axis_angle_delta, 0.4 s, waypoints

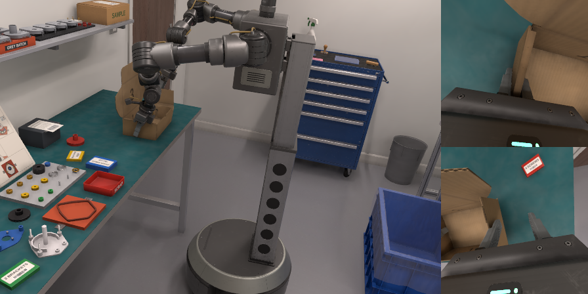R 536 -180 134, 35 3 -94, 0 -100 -3, 57. L 538 134 21, 32 -1 -95, 0 -100 1, 13. Base. Camera -39 1702 791, 11 -89 -44, -98 -17 11

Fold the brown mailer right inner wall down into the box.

right position: 0.1 8.2 -1.5; rotation: 1.00 0.03 0.02 14.0; gripper: 5.8
left position: 0.4 0.1 -0.7; rotation: 0.26 -0.92 0.28 1.5
base: 0.0 0.0 0.0
